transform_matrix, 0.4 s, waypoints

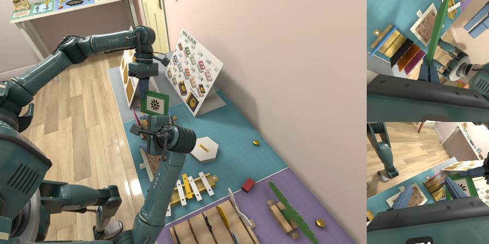R 444 -1 214, -35 77 -54, 38 64 67, 82. L 494 163 225, -32 -36 -88, -75 -47 47, 2. Base. Camera 434 -433 711, 22 62 -75, 91 -40 -7
right matrix: -0.859 0.377 -0.346 0.444 -0.031 0.637 0.770 -0.001 0.510 0.672 -0.536 0.214; gripper: 0.082
left matrix: 0.578 -0.750 -0.320 0.494 -0.807 -0.468 -0.361 0.163 0.121 0.467 -0.876 0.225; gripper: 0.002
base: 0.000 0.000 0.000

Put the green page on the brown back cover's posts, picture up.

right matrix: -0.860 0.376 -0.346 0.444 -0.030 0.639 0.769 -0.001 0.510 0.672 -0.538 0.214
left matrix: 0.824 -0.419 -0.383 0.466 -0.566 -0.562 -0.603 0.104 0.037 0.713 -0.700 0.227; gripper: 0.000
